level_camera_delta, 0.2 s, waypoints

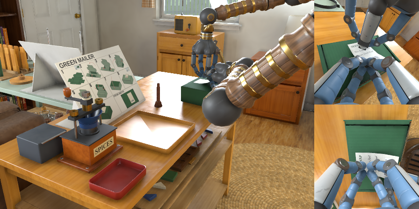R 235 417 1467, -2 100 1, 19 2 -98, 10, tips 0 -15 177, 14 0 176, 0 14 176, -14 0 176. L 275 428 1396, -26 44 86, 33 -80 51, 2, tips 0 11 178, 11 1 179, 0 -11 178, -11 0 179. Base. Camera 537, 0 37 93, 100 0 0

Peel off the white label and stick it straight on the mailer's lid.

R497515495500500500495t500504498i495500497m500495497r505500497 L500501500500500500498t500490495i485502491m499513492r514502492 B500500500
